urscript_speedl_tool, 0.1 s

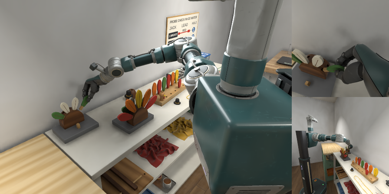R -283 490 876, -34 88 -32, -70 -2 71, 4, tips 15 36 124, 24 55 125, 6 55 125, -10 42 56, -22 42 51. Base. Camera 619, 0 48 88, 100 0 0

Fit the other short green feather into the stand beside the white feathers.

speedl(in_tool([0.007, -0.005, 0.015, 0.00, 0.00, 0.00]), a=5)
rq_move(255)
set_thumb([0.000, 0.000, 0.000])
set_index([0.000, 0.000, 0.000])
set_middle([0.000, 0.000, 0.000])
set_ring([0.000, 0.000, 0.000])
set_little([0.000, 0.000, 0.000])
set_base([0.000, 0.000, 0.00])
